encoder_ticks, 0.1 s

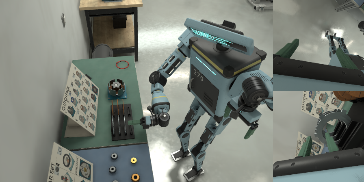R joints 58 3 -83 76 -40 -92 156, 574 -27 108, 94 -34 0, -17 -47 -87, 40. L joints 20 125 17 110 133 -101 26, 275 408 446, 0 0 -100, 0 -100 0, 110. Torso joints 513. Base. Camera 879 732 1217, -29 -63 -71, -90 43 -1
2707,2082,1106,2910,1589,1004,3821,40,2272,3468,2238,3300,3561,895,2349,110,513,0,0,2048

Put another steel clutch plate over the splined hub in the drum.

2710,2082,1112,2892,1592,1021,3828,40,2271,3468,2239,3300,3561,895,2349,110,513,0,0,2048
